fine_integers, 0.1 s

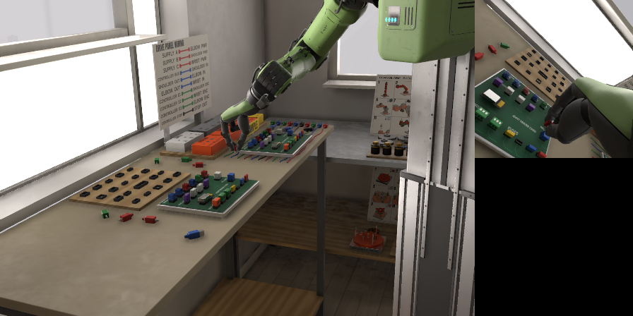R 281 -404 142, -7 -14 -99, 53 -84 8, 0, tips 15 38 124, 23 53 126, 6 53 125, -10 43 56. Base. Camera 1061 755 545, -54 -79 -30, -82 57 -4
28055,-40370,14239,29059,8333,-1677,43,1507,3781,12406,2333,5312,12579,588,5336,12540,-981,4257,5578,0,0,0

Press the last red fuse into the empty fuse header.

28093,-40361,13364,29052,8321,-1682,0,1708,5451,11790,2167,4536,12245,541,4563,12164,-979,4261,5571,-3,-1,2
